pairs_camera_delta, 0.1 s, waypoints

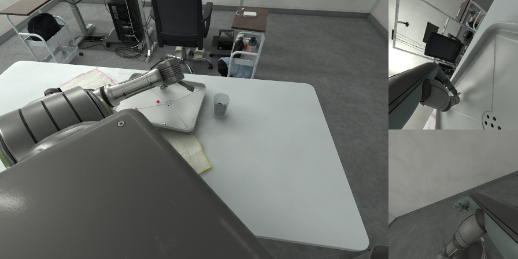R 776 462 360, 24 -39 89, 95 26 -15, 114, tips 18 -13 147, 25 124 148, 5 125 149, -15 125 145, -33 123 122. L -140 -203 892, -46 36 81, -20 85 -49, 0, tips 18 -45 148, 19 -65 149, 8 -54 75, -12 -51 67, -26 -49 61. Camera 1376, 0 -61 -79

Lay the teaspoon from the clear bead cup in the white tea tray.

R: position x=+0 y=+0 z=+0 rotation rx=+0.0 ry=+0.0 rz=+0.0 | L: position x=+0 y=+0 z=+1 grip=+13 thumb thumb_x=+0 thumb_y=+13 thumb_z=+0 index index_x=-1 index_y=-14 index_z=+0 middle middle_x=+0 middle_y=+2 middle_z=+10 ring ring_x=+0 ring_y=+2 ring_z=+9 little little_x=+1 little_y=+3 little_z=+5
